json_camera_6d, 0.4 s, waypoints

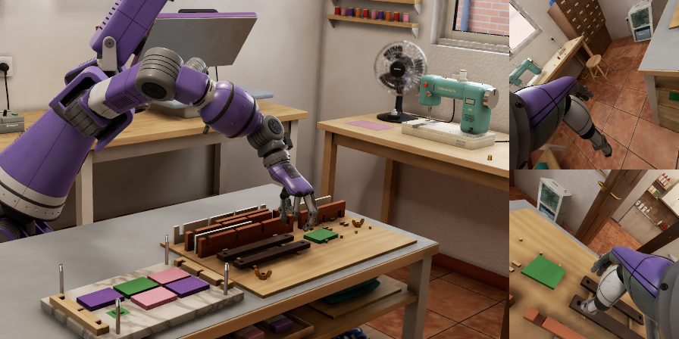R 98 121 1732, -6 96 26, 70 22 -68, 63, tips 15 8 124, 24 86 126, 7 86 125, -10 40 66. L -102 -125 2409, -5 96 27, -99 -2 -11, 96, tips 15 12 123, 21 -106 124, 4 -106 125, -13 -107 122. Base. Camera 654, 4 -96 -27
{"right": {"position": [0.098, 0.121, 1.732], "rotation": [0.712, -0.142, 0.688, 0.700, 0.222, -0.679], "gripper": 0.063, "thumb": [0.015, 0.008, 0.124], "index": [0.024, 0.086, 0.126], "middle": [0.007, 0.086, 0.125], "ring": [-0.010, 0.040, 0.066]}, "left": {"position": [-0.102, -0.125, 2.409], "rotation": [0.102, 0.275, -0.956, -0.994, -0.017, -0.111], "gripper": 0.096, "thumb": [0.015, 0.012, 0.123], "index": [0.021, -0.106, 0.124], "middle": [0.004, -0.106, 0.125], "ring": [-0.013, -0.107, 0.122]}, "base": [0.000, 0.000, 0.000]}

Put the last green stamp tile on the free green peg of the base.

{"right": {"position": [0.173, 0.118, 1.804], "rotation": [0.689, -0.165, 0.706, 0.723, 0.219, -0.655], "gripper": 0.063, "thumb": [0.015, 0.008, 0.124], "index": [0.023, 0.086, 0.125], "middle": [0.007, 0.086, 0.125], "ring": [-0.010, 0.040, 0.065]}, "left": {"position": [-0.102, -0.125, 2.409], "rotation": [0.102, 0.273, -0.956, -0.994, -0.017, -0.111], "gripper": 0.096, "thumb": [0.015, 0.012, 0.123], "index": [0.021, -0.106, 0.124], "middle": [0.004, -0.106, 0.125], "ring": [-0.013, -0.107, 0.122]}, "base": [0.000, 0.000, 0.000]}
